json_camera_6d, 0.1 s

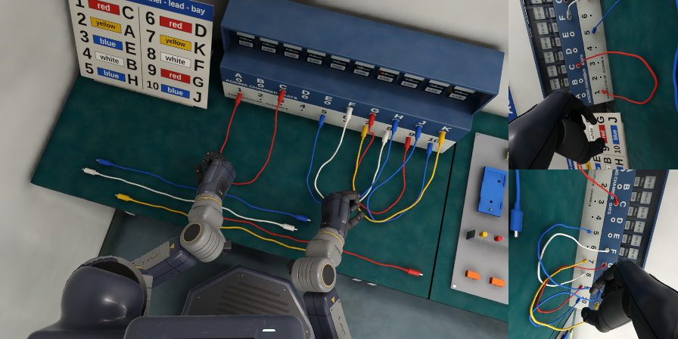R 238 86 1034, 79 -10 60, -30 -92 24, 13, tips 15 27 124, 15 67 126, 6 44 74, -10 40 66, -21 39 60. L -116 -16 1064, -50 -47 72, -77 63 -13, 13, tips 15 -27 124, 15 -67 125, 6 -43 74, -10 -40 66, -22 -39 59. Base. Camera 1148, -1 -28 -96
{"right": {"position": [0.238, 0.086, 1.034], "rotation": [-0.533, 0.371, 0.760, -0.300, -0.923, 0.239], "gripper": 0.013, "thumb": [0.015, 0.027, 0.124], "index": [0.015, 0.067, 0.126], "middle": [0.006, 0.044, 0.074], "ring": [-0.010, 0.040, 0.066], "little": [-0.021, 0.039, 0.060]}, "left": {"position": [-0.116, -0.016, 1.064], "rotation": [0.393, 0.620, 0.679, -0.768, 0.627, -0.127], "gripper": 0.013, "thumb": [0.015, -0.027, 0.124], "index": [0.015, -0.067, 0.125], "middle": [0.006, -0.043, 0.074], "ring": [-0.010, -0.040, 0.066], "little": [-0.022, -0.039, 0.059]}, "base": [0.000, 0.000, 0.000]}

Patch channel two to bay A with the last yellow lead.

{"right": {"position": [0.224, 0.115, 1.035], "rotation": [-0.549, 0.284, 0.786, -0.139, -0.959, 0.249], "gripper": 0.013, "thumb": [0.015, 0.027, 0.124], "index": [0.015, 0.066, 0.126], "middle": [0.006, 0.044, 0.074], "ring": [-0.010, 0.040, 0.066], "little": [-0.021, 0.039, 0.060]}, "left": {"position": [-0.167, 0.004, 1.071], "rotation": [0.448, 0.562, 0.695, -0.653, 0.737, -0.174], "gripper": 0.013, "thumb": [0.015, -0.027, 0.124], "index": [0.015, -0.066, 0.125], "middle": [0.006, -0.044, 0.074], "ring": [-0.010, -0.040, 0.066], "little": [-0.021, -0.039, 0.060]}, "base": [0.000, 0.000, 0.000]}
